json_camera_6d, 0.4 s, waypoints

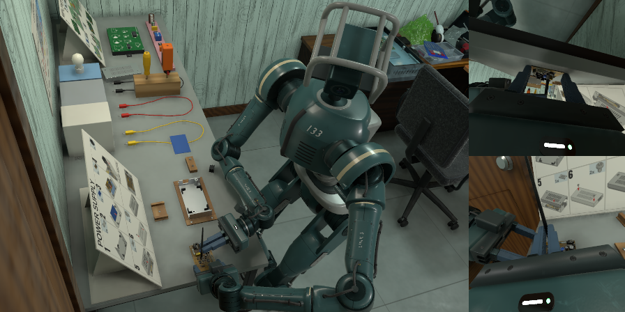R -88 269 1232, -87 39 -31, -50 -65 57, 6. L -80 329 1241, -34 -11 93, -93 16 -32, 61. Base. Camera 1129, 12 -70 -70
{"right": {"position": [-0.088, 0.269, 1.232], "rotation": [-0.021, -0.651, -0.759, -0.495, -0.652, 0.574], "gripper": 0.006}, "left": {"position": [-0.080, 0.329, 1.241], "rotation": [0.113, 0.980, 0.161, -0.934, 0.161, -0.320], "gripper": 0.061}, "base": [0.000, 0.000, 0.000]}

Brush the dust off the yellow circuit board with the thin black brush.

{"right": {"position": [-0.090, 0.269, 1.235], "rotation": [-0.020, -0.647, -0.763, -0.490, -0.658, 0.571], "gripper": 0.000}, "left": {"position": [-0.080, 0.330, 1.241], "rotation": [0.112, 0.980, 0.161, -0.933, 0.160, -0.323], "gripper": 0.050}, "base": [0.000, 0.000, 0.000]}
